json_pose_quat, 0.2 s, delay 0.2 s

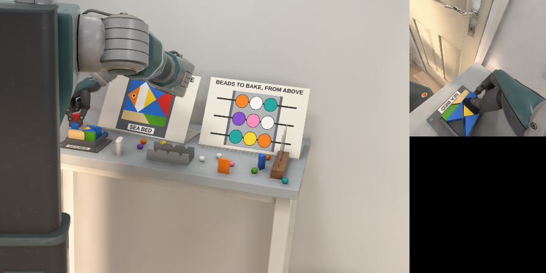R 567 -22 59, -34 6 -94, 7 100 3, 0, tips 16 36 125, 18 54 127, 6 45 63, -10 43 56, -22 42 51. Base. Camera -1081 -189 606, 94 -12 -33, -11 -99 6
{"arm": {"position": [0.567, -0.022, 0.059], "rotation": [0.176, -0.031, -0.984, -0.023], "gripper": 0.000, "thumb": [0.016, 0.036, 0.125], "index": [0.018, 0.054, 0.127], "middle": [0.006, 0.045, 0.063], "ring": [-0.010, 0.043, 0.056], "little": [-0.022, 0.042, 0.051]}, "base": [0.000, 0.000, 0.000]}

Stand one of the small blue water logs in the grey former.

{"arm": {"position": [0.565, -0.020, 0.047], "rotation": [0.176, -0.030, -0.984, -0.023], "thumb": [0.019, 0.050, 0.121], "index": [0.019, 0.040, 0.121], "ring": [-0.011, 0.042, 0.056], "little": [-0.021, 0.041, 0.051]}}
